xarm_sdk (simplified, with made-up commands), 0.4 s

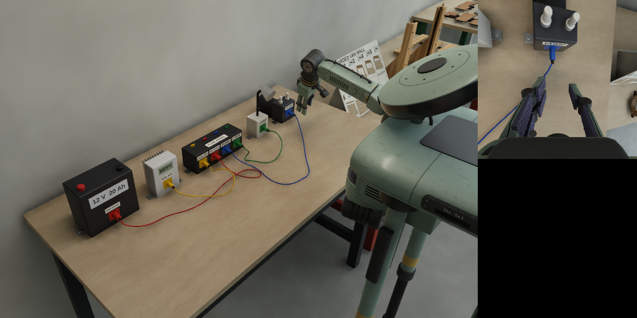R 731 -404 932, 24 -28 -93, -1 -96 29, 42. Base. Camera -128 875 1767, 56 -58 -59, -72 -69 -1
arm.set_servo_cartesian([731.0, -404.1, 932.0, 162.8, -13.6, 3.5])
arm.set_gripper_position(295)
base.move(0.0, 0.0, 0.0)

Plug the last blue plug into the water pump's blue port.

arm.set_servo_cartesian([653.0, -408.6, 976.4, 162.6, -17.4, 2.6])
arm.set_gripper_position(526)
base.move(0.1, 0.0, 0.0)
